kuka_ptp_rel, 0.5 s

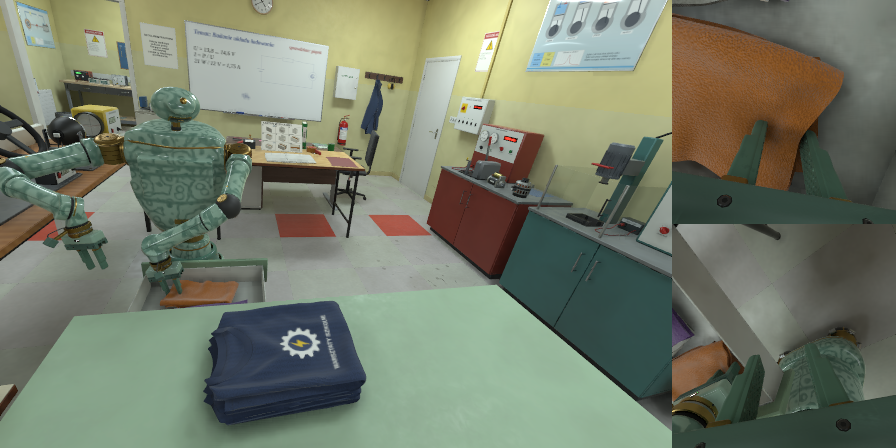R joints 85 57 -91 117 -125 81 57, 454 -210 812, 6 21 -98, -34 -92 -22, 40. L joints 82 -1 -116 77 -132 89 56, 423 5 663, 0 22 -98, -9 -97 -22, 33. Torso joints 246. Base. Camera 1473 283 1459, -87 28 -41, 25 96 13

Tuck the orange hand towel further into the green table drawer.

L: PTP_REL {A1 0.52, A2 -0.12, A3 -0.51, A4 0.01, A5 0.19, A6 0.85, A7 -0.33}
L: GRIP(17.9)
